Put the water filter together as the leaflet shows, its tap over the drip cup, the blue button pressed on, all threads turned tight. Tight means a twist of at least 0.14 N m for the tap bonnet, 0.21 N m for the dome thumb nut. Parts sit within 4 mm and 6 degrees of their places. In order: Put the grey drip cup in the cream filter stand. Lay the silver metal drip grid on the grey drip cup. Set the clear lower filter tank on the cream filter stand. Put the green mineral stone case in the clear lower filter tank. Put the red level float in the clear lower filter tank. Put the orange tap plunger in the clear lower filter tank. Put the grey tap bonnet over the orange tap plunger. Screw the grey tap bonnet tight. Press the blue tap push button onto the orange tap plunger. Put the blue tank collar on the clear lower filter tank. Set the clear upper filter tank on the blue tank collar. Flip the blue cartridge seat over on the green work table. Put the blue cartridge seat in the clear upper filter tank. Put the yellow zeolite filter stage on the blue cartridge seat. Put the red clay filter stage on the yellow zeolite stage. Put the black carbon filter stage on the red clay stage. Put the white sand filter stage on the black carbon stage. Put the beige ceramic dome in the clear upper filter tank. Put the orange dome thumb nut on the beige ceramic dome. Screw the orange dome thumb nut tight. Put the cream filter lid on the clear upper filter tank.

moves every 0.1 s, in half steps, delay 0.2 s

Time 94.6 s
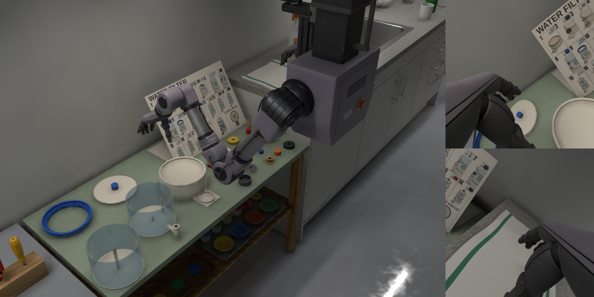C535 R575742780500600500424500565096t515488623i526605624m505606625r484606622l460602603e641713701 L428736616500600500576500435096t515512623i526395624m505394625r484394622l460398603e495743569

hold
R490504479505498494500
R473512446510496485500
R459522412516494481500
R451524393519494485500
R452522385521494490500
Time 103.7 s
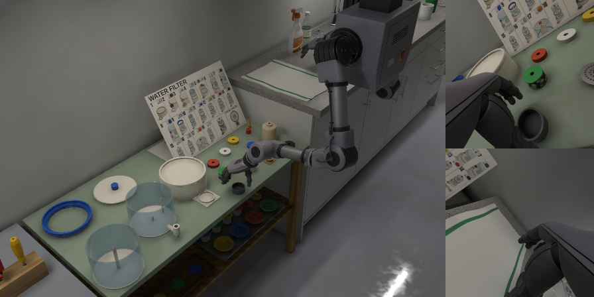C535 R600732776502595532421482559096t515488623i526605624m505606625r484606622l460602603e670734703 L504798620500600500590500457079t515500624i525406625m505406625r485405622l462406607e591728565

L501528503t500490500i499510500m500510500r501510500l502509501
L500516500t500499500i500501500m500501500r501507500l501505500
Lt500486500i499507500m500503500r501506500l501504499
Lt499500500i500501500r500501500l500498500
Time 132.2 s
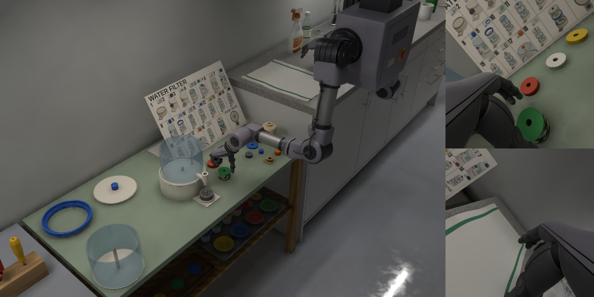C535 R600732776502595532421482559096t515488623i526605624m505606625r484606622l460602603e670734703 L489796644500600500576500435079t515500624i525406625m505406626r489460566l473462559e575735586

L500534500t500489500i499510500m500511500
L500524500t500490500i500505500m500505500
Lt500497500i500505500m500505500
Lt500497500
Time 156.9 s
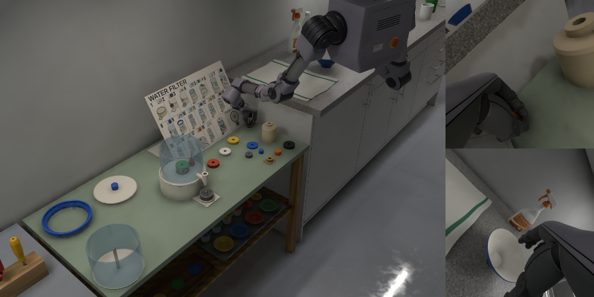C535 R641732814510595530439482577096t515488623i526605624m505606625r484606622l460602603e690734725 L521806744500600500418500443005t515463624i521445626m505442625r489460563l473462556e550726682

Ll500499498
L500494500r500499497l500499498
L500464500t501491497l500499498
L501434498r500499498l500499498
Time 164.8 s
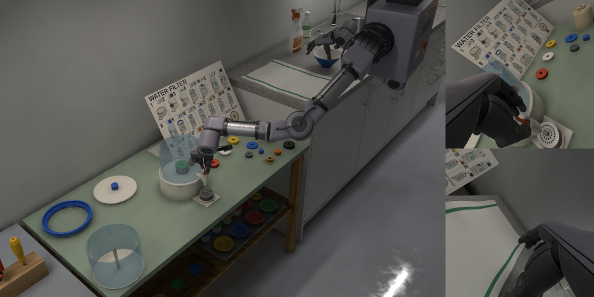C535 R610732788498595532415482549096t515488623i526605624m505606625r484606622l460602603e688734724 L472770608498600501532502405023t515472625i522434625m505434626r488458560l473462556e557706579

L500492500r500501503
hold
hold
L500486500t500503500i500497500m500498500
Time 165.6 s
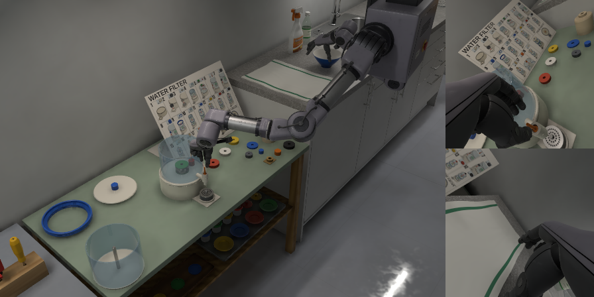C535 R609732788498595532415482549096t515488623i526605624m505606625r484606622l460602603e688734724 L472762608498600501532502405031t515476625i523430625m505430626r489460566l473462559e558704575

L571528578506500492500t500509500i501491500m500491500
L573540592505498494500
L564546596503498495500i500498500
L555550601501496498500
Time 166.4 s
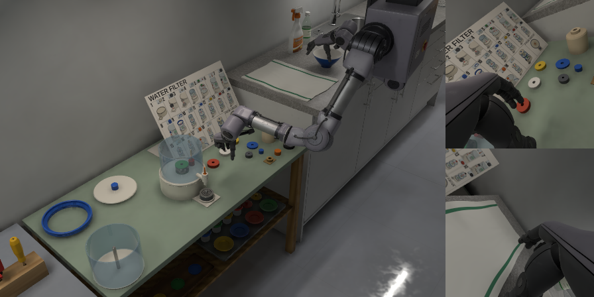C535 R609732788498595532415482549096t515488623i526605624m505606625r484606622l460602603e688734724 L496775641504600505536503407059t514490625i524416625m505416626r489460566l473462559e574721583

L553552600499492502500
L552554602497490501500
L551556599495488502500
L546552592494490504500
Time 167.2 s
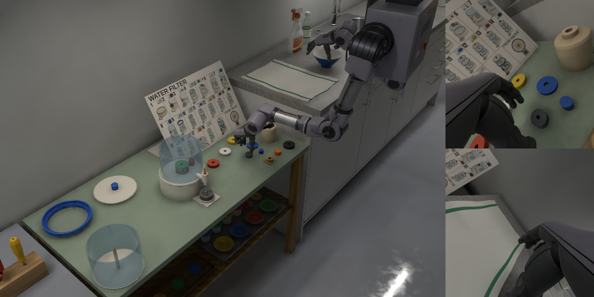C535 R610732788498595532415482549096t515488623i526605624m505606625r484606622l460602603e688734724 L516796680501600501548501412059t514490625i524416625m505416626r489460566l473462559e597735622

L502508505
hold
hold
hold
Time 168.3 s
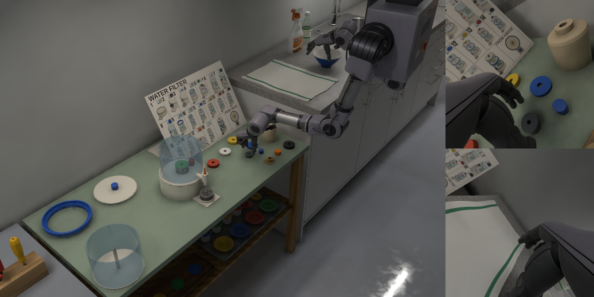C535 R609732788498595532415482549096t515488623i526605624m505606625r484606622l460602603e688734724 L518800682500600500548500412059t514490625i524416625m505416626r489460566l473462559e598734627

L500536500500498500500t500491500i499508500m500509500
L500528500t500489500i499510500m500510500
L502516501t500489500i499510500m500506500
Lt500497500i500505500m500506500
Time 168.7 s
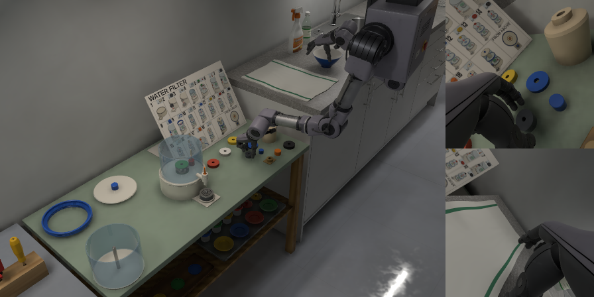C535 R609732788498595532415482549096t515488623i526605624m505606625r484606622l460602603e688734724 L517806682500600499549500413046t515484625i523422626m505423626r489460566l473462559e597734627

L500500500t500497500i500504500m500504500
Lt500494499i500504499m500505499r500500499
Lt501481495i499510498m500509497r500500497l500500498
Lt502473491i499514496m500513495
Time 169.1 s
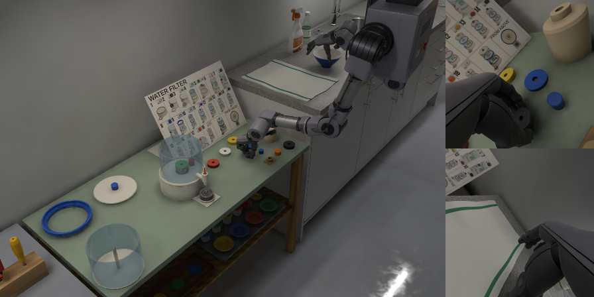C535 R609732788498595532415482549096t515488623i526605624m505606625r484606622l460602603e688734724 L518807682500600500549500413032t515477625i523430626m505430626r489460566l473462559e597734628

Lt502480494i499511497m500510496r500500497l500500497
Lt502486496i499508498m500507497r500500497
L498496499i499509498m500508497l500500498
L494474490503496499500t503479494i499512497m500510496r500500497l500500498
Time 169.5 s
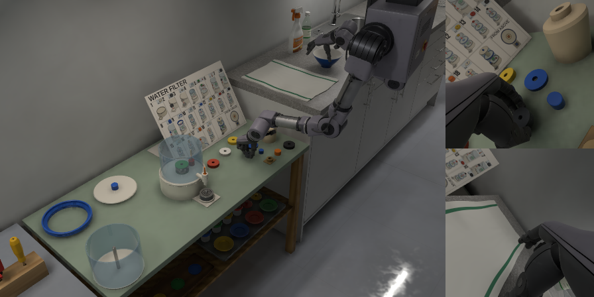C535 R609732788498595532415482549096t515488623i526605624m505606625r484606622l460602603e688734724 L518807682500600500549500413028t514474624i522431625m505431625r489460563l473462556e597734628

L487450473503488499500t503478494l500500498
L472432444504472497500t503476493i499513496m500512496r500499497l500499498
L460428415504460497500r500499497l500499498
L450428399504454497500
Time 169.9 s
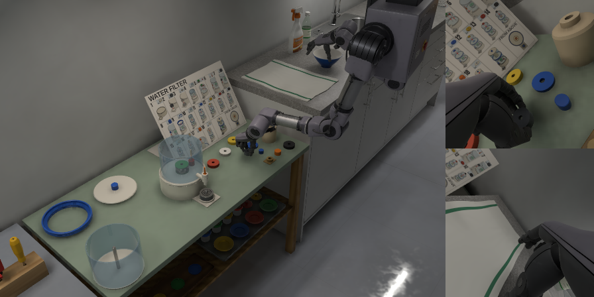C535 R609732788498595532415482549096t515488623i526605624m505606625r484606622l460602603e688734724 L516800679500600501554501416028t514475624i522432625m505432624r489460559l473462554e598734625

L449432396502454501500
L447434395498454504500i499513497r500499499l500499498
L449438396498456504500
L448438394496458504500
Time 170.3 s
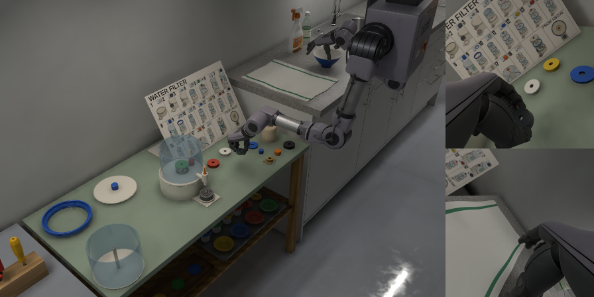C535 R609732788497595531415482549096t515488623i526605624m505606625r484606622l460602603e688734724 L506786659500600503578502437028t514475624i522432625m505432625r488459557l473461552e597735610

L450440395494458504500
L452442394493458501500
L450442395493456501500
L443444394494452499500
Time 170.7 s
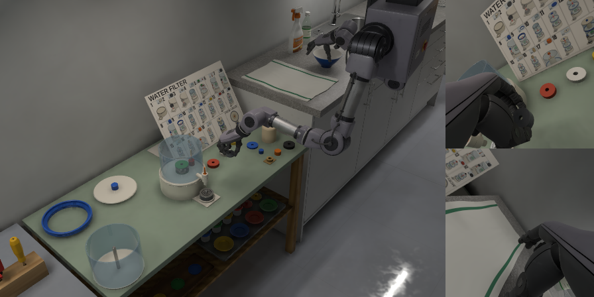C535 R609732788497595531415482549096t515488623i526605624m505606625r484606622l460602603e688734724 L495773637497600500593503464028t514475624i522432625m505432625r488458556l472460551e593732594

L436448399496448500500
L428464415502446501500
L426484434506448501500
L437506460506458501500
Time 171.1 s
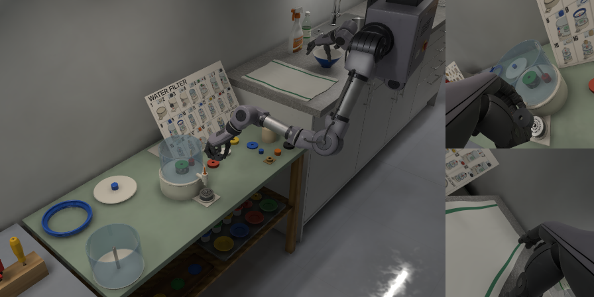C535 R609732788497595531415482549096t515488623i526605624m505606625r484606622l460602603e688734724 L483762615498600496600502498028t514475624i522432625m505432625r488458556l472460551e583725581

L456520480506472501500
L479520496504486502500
L495510502
hold
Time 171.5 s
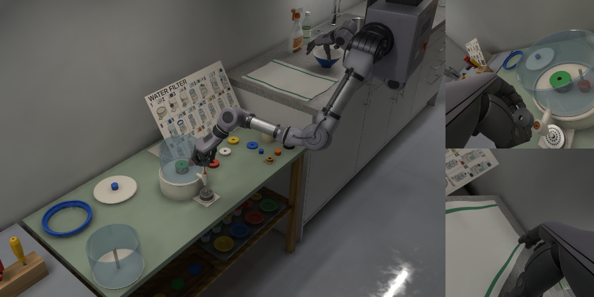C535 R609732788498595532415482549096t515488623i526605624m505606625r484606622l460602603e688734724 L471763608499600501597501524028t514475624i522432625m505432625r488458556l472460551e573721584

hold
Lt504476493m500510497r500499500l500499500
hold
hold
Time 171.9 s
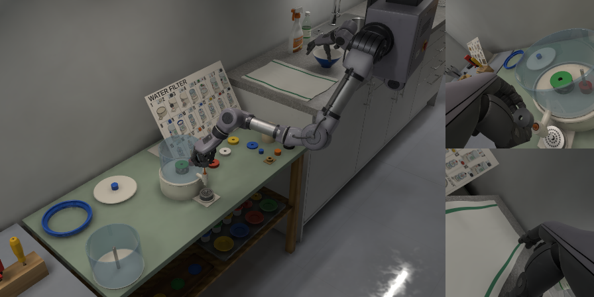C535 R609732788498595532415482549096t515488623i526605624m505606625r484606622l460602603e688734724 L471763608498600501597502525028t514475624i522432625m505432625r488458556l472460551e573722586

hold
L500502500
hold
hold
hold
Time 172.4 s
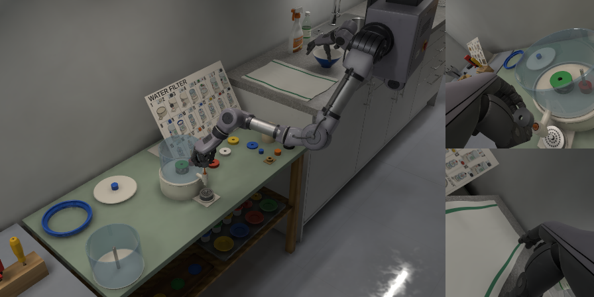C535 R609732788498595532415482549096t515488623i526605624m505606625r484606622l460602603e688734724 L471764608498600501597502524028t515475624i522432625m505432625r488457556l472459551e573722586

L499506502
L499514502502500501500
L500516500
L500516500
L500522500
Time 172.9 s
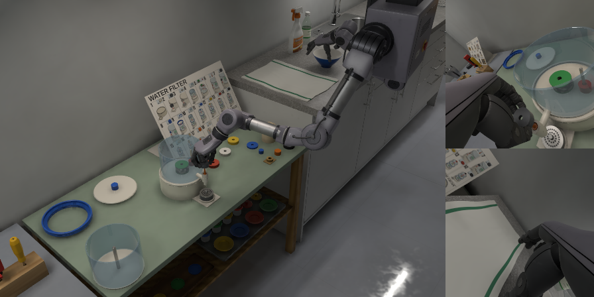C535 R609732788498595532415482549096t515488623i526605624m505606625r484606622l460602603e688734724 L471765608498600501597502524028t515475624i522432625m505432625r488457556l472459551e573722587

L499530502
L502538501
L500536500
L500526500
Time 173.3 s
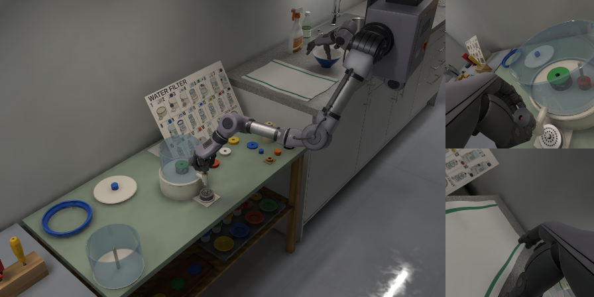C535 R609732788498595532415482549096t515488623i526605624m505606625r484606622l460602603e688734724 L471770608498600501597502524028t515475624i522432625m505432625r488457556l472459551e574723588

L500510500
hold
hold
L500500500500498500500t502482495i499510497m500508497
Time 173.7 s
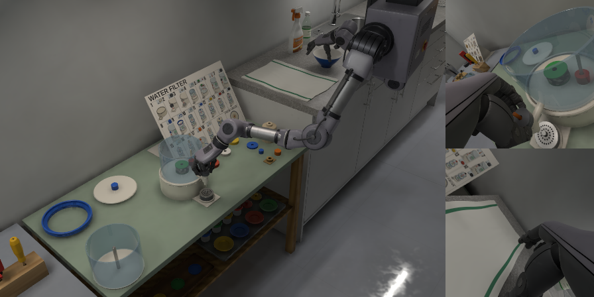C535 R609732788498595532415482549096t515488623i526605624m505606625r484606622l460602603e688734724 L471775608497600501597502524028t515474624i522432625m505432625r488457556l472459551e575724590

L500500500500494500500t501494499i500504499m500503499
L500502500499486497500t500501500i500499500m500499500
L500502500499470497500
L500502500499436497500i500499500m500499500
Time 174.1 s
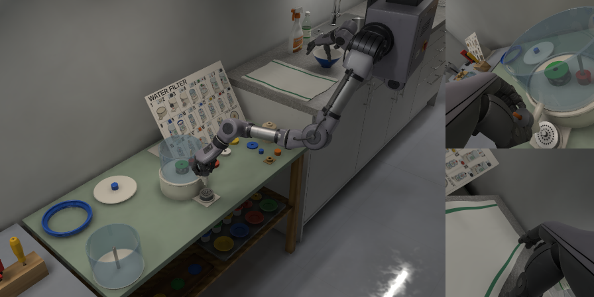C535 R609732788498595532415482549096t515488623i526605624m505606625r484606622l460602603e688734724 L471775608498600501596502527029t515475624i522431625m505431625r488457556l472459551e575724590

L501504498500402496500t501500500i500499500m500499500
L499502502499384497500t500502500i500498500m500497500
L496498503498382499500t501504500i500496500m500496500
L499496502498398499500t500504500m500497500
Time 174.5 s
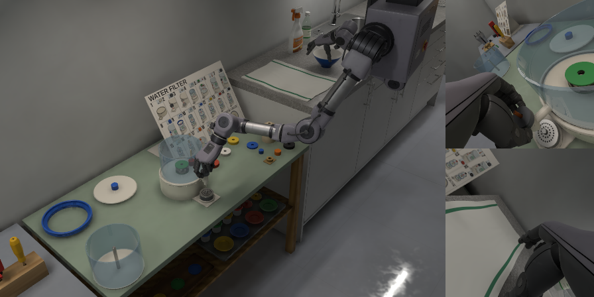C535 R610732788498595532415482549096t515488623i526605624m505606625r484606622l460602603e688734724 L471776608500600501571499571033t515477624i523429626m505430625r488457556l472459551e570724601

L500496500498414499500t500502500r500501503l500501502
L498500499498426499500r500501505l501502505
L499500502498448499500i500501500r500501505l501503505
Lr500501505l500502506
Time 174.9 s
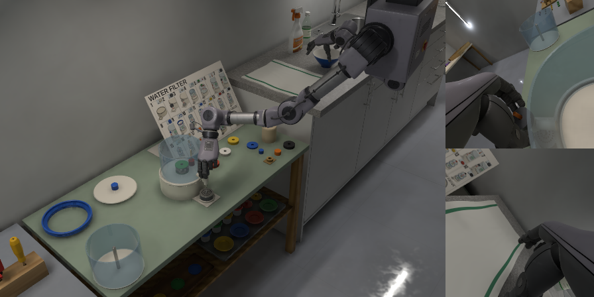C535 R609732788498595532415482549096t515488623i526605624m505606625r484606622l460602603e688734724 L471775608500600501509499600040t515481624i523425626m505426625r488458558l472460552e555714620

Lr500501504
Lr500502504l500500503
Li500502500m500501500r500501503
L500498500500502500500t500496500i500505500m500504500
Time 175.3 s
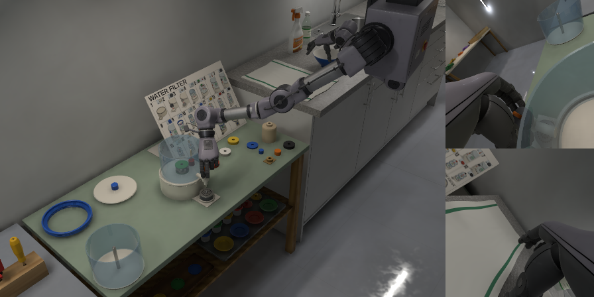C535 R610732788498595532415482549096t515488623i526605624m505606625r484606622l460602603e688734724 L471775608500600500493500600039t515481624i523426626m505426625r489459564l473463558e548704626

L500500500500506500500t500495500m500505500
L501500498500518500500
L500500500500530500500t500495499i500504499m500502499r500500499
L502502501500554500500t501487497i499508498m500505498r500500497l500500498
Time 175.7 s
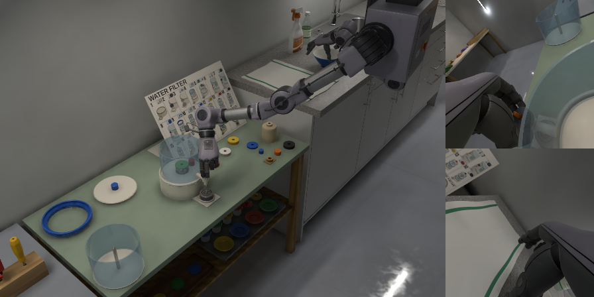C535 R609732788498595532415482549096t515488623i526605624m505606625r484606622l460602603e688734724 L471775608500600500496500600032t515477624i523430626m505430625r489460566l473462559e548706625

L500502500500582500500t501481495i499511497m500507497
L502500501500598500500t501485496i499510497r500500497l500500497
L502500501500602500500t501485496i499511497m500507498r500500497
L502500501500606500500t501486497l500500498
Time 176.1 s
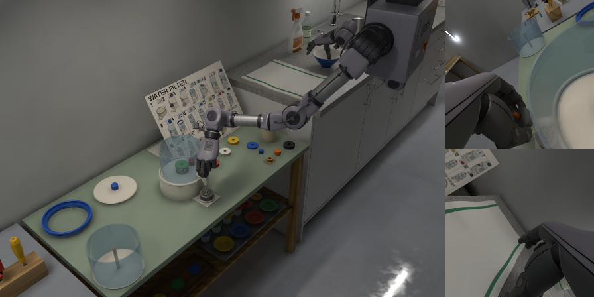C535 R610732788498595532415482549096t515488623i526605624m505606625r484606622l460602603e688734724 L471775608500600500540500592029t515475624i522431625m505432624r489460563l473462558e559717617

L500500500502604501500t501486497i499510498r500500497l500500498
L501500498502606501500t501487497m500505498l500500498
L501500498503602499500t501489498i499508499m500504499r500499497l500499498
L500500500502574501500t501491498i499507498m500503499r500499497l500499498
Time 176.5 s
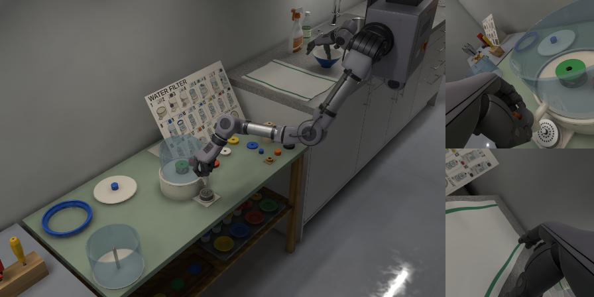C535 R609732788498595531415482549096t515488623i526605624m505606625r484606622l460602603e688734724 L471775608500600499591500540029t515475624i522431625m505432625r489460560l473462555e572725598

L500500500502534501500t500493499i499507499l500499498
Lt500495499i500505499m500502500r500499499
L500500500t500496499m500501500l500499499
Lt500497499i500504499r500499501l500499500
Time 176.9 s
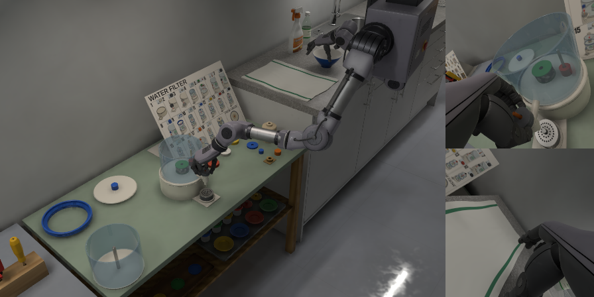C535 R609732788498595532415482549096t515488623i526605624m505606625r484606622l460602603e688734724 L471775608500600499600500499029t515476624i522431626m505432625r488459557l473461552e574722585

L500500500500494500500t500498500i500502500m500501500
L500500500500484500500t500499500i500500501m500500499r500501500l500501500
L500500500500452500500t500500501i500499500m500499500l500501500
L500502500501418498500t500501500
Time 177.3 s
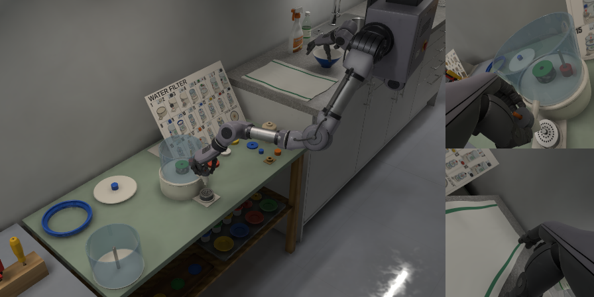C535 R609732788498595532415482549096t515488623i526605624m505606625r484606622l460602603e688734724 L471775608500600500600500502031t515477624i523430626m505431625r488458558l472461552e574722585

L499500502500398500500i500499499m500499500
L498500504498390499500t501502500i500498500m500498500
L499500502498388499500t500503500i500496500m500497500
L499498502498390499500i500497500m500497500
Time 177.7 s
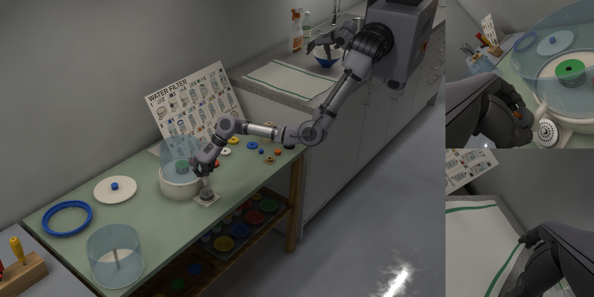C535 R610732788498595532415482549096t515488623i526605624m505606625r484606622l460602603e688734724 L471775608500600501583499556033t515478624i523429626m505430625r488459557l473461552e572724597

L499498502497398501500r500501504l500501503
L499498502497414501500r500501506l500501505
L498500499498422499500m500499500
L500498500499448497500r500500505l500500504
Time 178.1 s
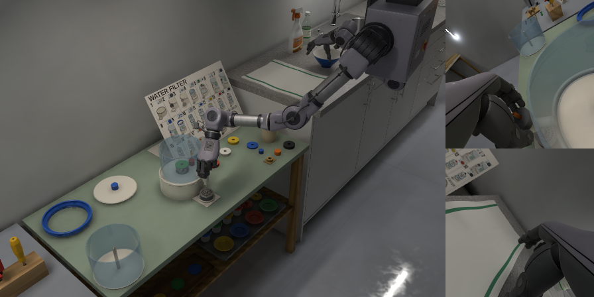C535 R609732788498595532415482549096t515488623i526605624m505606625r484606622l460602603e688734724 L471775608500600501523500597039t515480625i523426626m505427625r489460559l473462554e559717616

Ll500500503
L503500499498496499500
L503502499r500500501
L499500502500500500500r500500501
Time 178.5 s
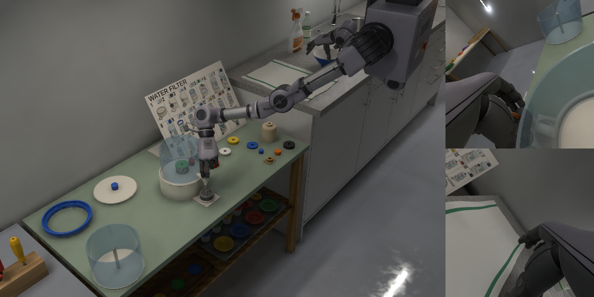C535 R609732788498595532415482549096t515488623i526605624m505606625r484606622l460602603e688734724 L471775608500600500493500600040t515481625i523426626m505426625r489460565l473462559e548704626

Lt500499500i500502500
L500500500500502500500t500495500i499505500m500504500
L501500498500506500500m500505500
L500500500500518500500t500498500i500502500m500501500
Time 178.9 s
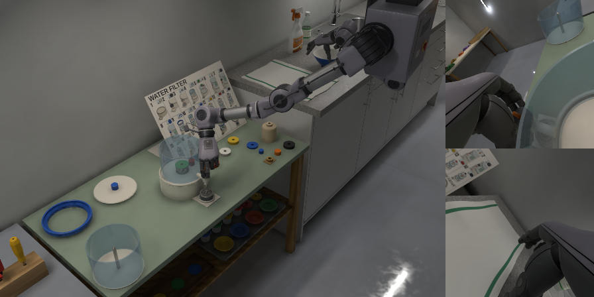C535 R609732788498595532415482549096t515488623i526605624m505606625r484606622l460602603e688734724 L471775608500600500493500600039t515480625i523427626m505426625r489460566l473462559e547704626

L500500500500530500500t501489497i499507498m500504498r500500498l500500499
L500502500500556500500t501481495i499510497m500507497r500500497l500500497
L501502498502582501500i499510497
L503500499502600501500t501482495i499510497m500507498r500500497
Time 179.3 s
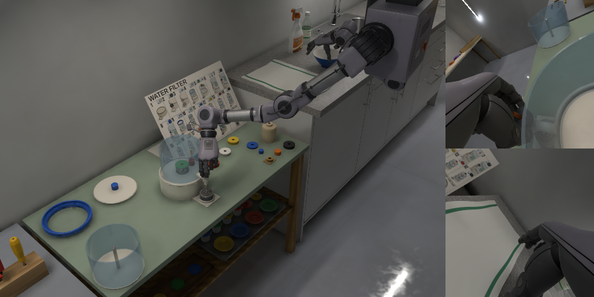C535 R609732788498595532415482549096t515488623i526605624m505606625r484606622l460602603e688734724 L471775609500600500508500600030t515475624i523430625m505430624r489460565l473462559e551709623

L503500499500606500500t502482495i499510498r500500497l500500498
L501500498500604500500t501483495l500500498
L501500498500604500500t501484496i499509498r500500497l500500498
L501500498502606501500t501485496m500506499l500499498
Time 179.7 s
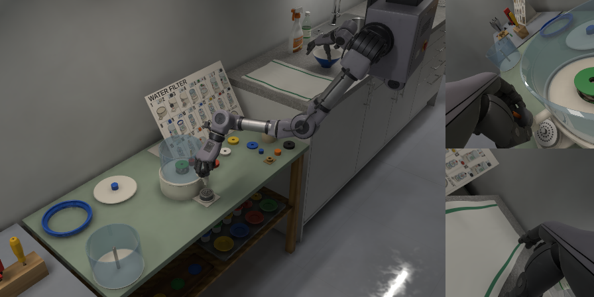C535 R609732788498595531415482549096t515488623i526605624m505606625r484606622l460602603e688734724 L471775609501600500570500571028t515474624i522431625m505431624r489460561l473462556e567723608

L501500498502604501500t501487497i499508498m500505499r500499497l500499498
L499500497502574501500t501488497m500504499l500499498
L498500499502534501500t500490498i499507499r500499498l500499498
Lt500491498m500503499r500499499
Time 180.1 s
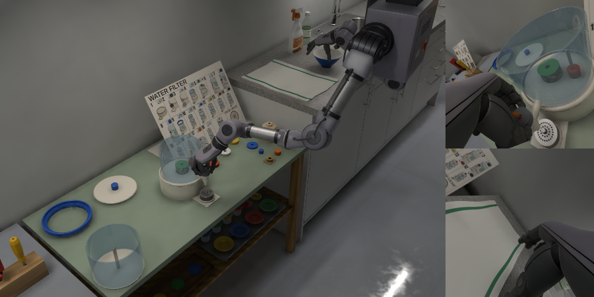C535 R609732788498595531415482549096t515488623i526605624m505606625r484606622l460602603e688734724 L471775608500600499600500506029t516474624i523430625m505431625r488459558l473462553e574723589

Li500506499r500499499l500499499
Lt500492498i500505498m500502499r500499499l500499499
L500500500501492498500t500496499i500502499m500501499
L500500500501482498500t500499500i500500501m500500501r500501501l500501501
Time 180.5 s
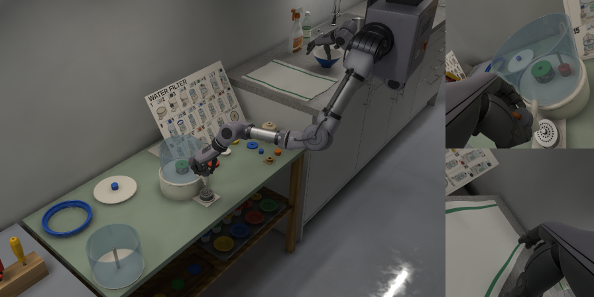C535 R609732788498595532415482549096t515488623i526605624m505606625r484606622l460602603e688734724 L471775608500600500600500498029t515475624i522431626m505431625r488458556l472460551e574722585

L498500499500452500500t500501500i500500501m500499500r500501501l500501501
L499500497500418500500i500499500
L500500500500398500500t501501500m500499500
L497500501500390500500t501501500i500498499m500498500
